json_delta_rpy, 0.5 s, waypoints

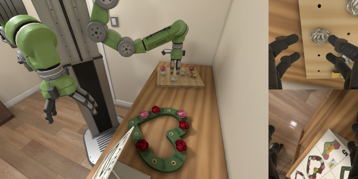R 387 -106 209, 0 0 -100, 31 95 0, 126, tips 18 -74 147, 18 74 147, -18 74 147, -18 -74 147. L 239 519 111, 1 -1 -100, -75 66 -1, 49, tips 18 33 147, 18 -33 146, -18 -33 146, -18 33 146. Base. Camera 773 -41 512, -73 34 -58, 48 87 -8

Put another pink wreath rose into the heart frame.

{"right": {"position": {"x": -0.7, "y": 0.4, "z": 0.1}}, "left": {"position": {"x": -190.4, "y": 64.2, "z": -2.0}, "rotation": {"roll": 0.4, "pitch": 0.5, "yaw": 0.0}, "index": {"index_x": 0.0, "index_y": -0.2, "index_z": -0.1}, "middle": {"middle_x": 0.0, "middle_y": -0.8, "middle_z": -0.3}, "ring": {"ring_x": 0.0, "ring_y": 0.1, "ring_z": -0.1}}}
